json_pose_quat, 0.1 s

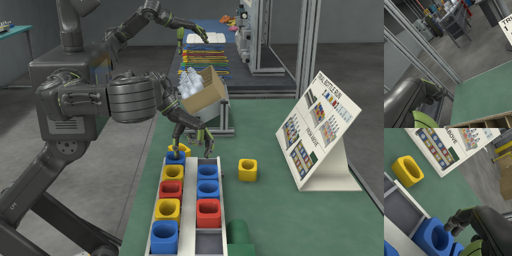R 379 -178 148, 1 -28 -96, 100 3 0, 69, tips 15 5 124, 24 89 125, 7 89 125, -10 40 66, -21 39 60. L 374 414 336, 30 10 -95, -89 -32 -31, 96, tips 15 12 123, 21 -106 124, 4 -106 125, -13 -107 122, -28 -104 102. Base. Camera 412 -1179 654, -3 92 -39, 100 2 -2
{"right": {"position": [0.379, -0.178, 0.148], "rotation": [0.100, 0.689, 0.711, -0.098], "gripper": 0.069, "thumb": [0.015, 0.005, 0.124], "index": [0.024, 0.089, 0.125], "middle": [0.007, 0.089, 0.125], "ring": [-0.010, 0.040, 0.066], "little": [-0.021, 0.039, 0.060]}, "left": {"position": [0.374, 0.414, 0.336], "rotation": [0.130, -0.808, 0.568, -0.092], "gripper": 0.096, "thumb": [0.015, 0.012, 0.123], "index": [0.021, -0.106, 0.124], "middle": [0.004, -0.106, 0.125], "ring": [-0.013, -0.107, 0.122], "little": [-0.028, -0.104, 0.102]}, "base": [0.000, 0.000, 0.000]}

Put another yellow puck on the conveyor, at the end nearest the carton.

{"right": {"position": [0.367, -0.126, 0.145], "rotation": [0.080, 0.661, 0.741, -0.082], "thumb": [0.015, 0.004, 0.124], "little": [-0.021, 0.039, 0.059]}, "left": {"position": [0.374, 0.415, 0.336], "rotation": [0.130, -0.807, 0.568, -0.092]}}
